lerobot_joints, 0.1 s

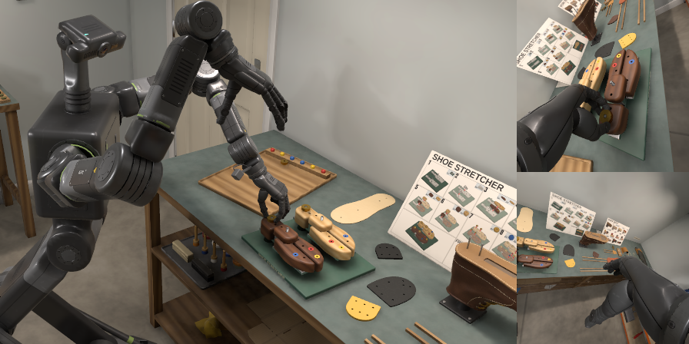R joints 128 48 -64 82 -94 115 -147, 422 -307 578, 0 0 -100, 100 0 0, 96, tips 15 -12 123, 21 106 124, 4 106 125, -13 107 122, -28 104 102. L joints 103 30 -121 102 56 -44 72, 523 78 102, 0 0 -100, -94 35 0, 19, tips 11 -30 124, 26 -64 125, 5 -64 125, -11 -42 56, -22 -41 51. Torso joints 303. Base. Camera 364 -1353 1022, 7 88 -47, 100 -5 6
{"right_j1.pos": 128.5, "right_j2.pos": 48.1, "right_j3.pos": -64.4, "right_j4.pos": 82.4, "right_j5.pos": -93.9, "right_j6.pos": 115.0, "right_j7.pos": -146.8, "right_grip.pos": 100, "right_thumb_x.pos": 15.0, "right_thumb_y.pos": -12.0, "right_thumb_z.pos": 123.1, "right_index_x.pos": 21.1, "right_index_y.pos": 105.7, "right_index_z.pos": 124.2, "right_middle_x.pos": 4.0, "right_middle_y.pos": 106.3, "right_middle_z.pos": 125.3, "right_ring_x.pos": -12.5, "right_ring_y.pos": 106.7, "right_ring_z.pos": 121.6, "right_little_x.pos": -28.1, "right_little_y.pos": 104.4, "right_little_z.pos": 102.2, "left_j1.pos": 103.3, "left_j2.pos": 30.0, "left_j3.pos": -121.0, "left_j4.pos": 101.7, "left_j5.pos": 55.5, "left_j6.pos": -44.0, "left_j7.pos": 71.8, "left_grip.pos": 19, "left_thumb_x.pos": 11.5, "left_thumb_y.pos": -30.3, "left_thumb_z.pos": 123.9, "left_index_x.pos": 25.6, "left_index_y.pos": -64.0, "left_index_z.pos": 125.2, "left_middle_x.pos": 5.0, "left_middle_y.pos": -63.8, "left_middle_z.pos": 124.8, "left_ring_x.pos": -10.6, "left_ring_y.pos": -42.5, "left_ring_z.pos": 56.1, "left_little_x.pos": -21.9, "left_little_y.pos": -41.4, "left_little_z.pos": 51.0, "t1.pos": 303.4, "forward.pos": 0.0, "left.pos": 0.0, "turn_left.pos": 0.0}

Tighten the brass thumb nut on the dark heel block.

{"right_j1.pos": 128.4, "right_j2.pos": 48.1, "right_j3.pos": -64.5, "right_j4.pos": 82.3, "right_j5.pos": -93.9, "right_j6.pos": 115.0, "right_j7.pos": -146.8, "right_grip.pos": 100, "right_thumb_x.pos": 14.9, "right_thumb_y.pos": -12.0, "right_thumb_z.pos": 123.1, "right_index_x.pos": 21.1, "right_index_y.pos": 105.6, "right_index_z.pos": 124.3, "right_middle_x.pos": 3.9, "right_middle_y.pos": 106.3, "right_middle_z.pos": 125.3, "right_ring_x.pos": -12.6, "right_ring_y.pos": 106.7, "right_ring_z.pos": 121.6, "right_little_x.pos": -28.2, "right_little_y.pos": 104.3, "right_little_z.pos": 102.2, "left_j1.pos": 104.3, "left_j2.pos": 31.0, "left_j3.pos": -122.7, "left_j4.pos": 100.1, "left_j5.pos": 61.2, "left_j6.pos": -36.5, "left_j7.pos": 58.8, "left_grip.pos": 1, "left_thumb_x.pos": 15.7, "left_thumb_y.pos": -73.7, "left_thumb_z.pos": 100.0, "left_index_x.pos": 20.8, "left_index_y.pos": -41.2, "left_index_z.pos": 115.2, "left_middle_x.pos": 4.9, "left_middle_y.pos": -43.0, "left_middle_z.pos": 113.9, "left_ring_x.pos": -10.3, "left_ring_y.pos": -42.4, "left_ring_z.pos": 56.1, "left_little_x.pos": -21.5, "left_little_y.pos": -41.3, "left_little_z.pos": 51.0, "t1.pos": 303.5, "forward.pos": 0.2, "left.pos": 0.0, "turn_left.pos": 0.0}
